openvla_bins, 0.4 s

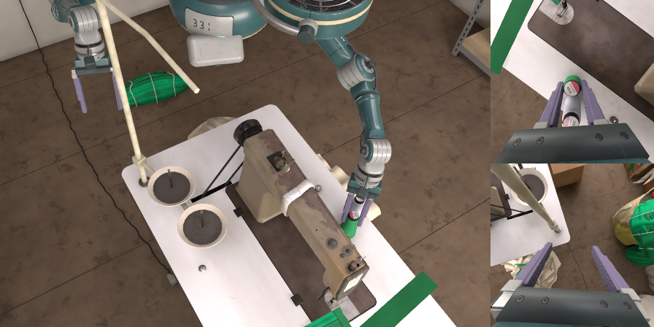R -375 -150 1292, 2 83 56, -99 10 -11, 80. L 291 152 1342, -14 80 59, -95 -27 15, 33. Camera 1268, 4 -56 -83

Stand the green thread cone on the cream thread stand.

128 128 128 128 128 128 255 125 99 83 128 129 130 64
